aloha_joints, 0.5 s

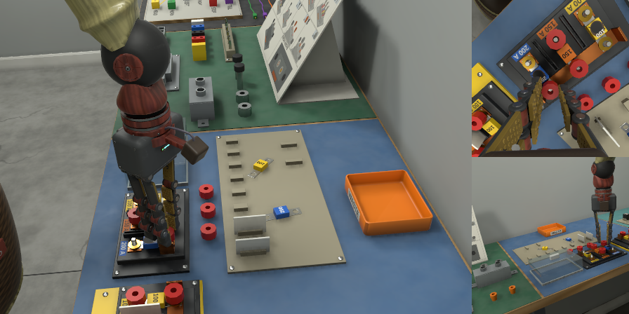R joints -5 10 41 104 0 24 -151, 481 39 60, 0 0 -100, 41 91 0, 23. Torso joints 302. Camera 696 -511 583, -15 81 -57, 99 15 -4
[-0.085, 0.181, 0.720, 1.820, 0.003, 0.416, -2.635, 0.18, 0.302]

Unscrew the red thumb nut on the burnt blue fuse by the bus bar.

[-0.086, 0.183, 0.719, 1.817, 0.000, 0.419, -2.608, 0.29, 0.302]
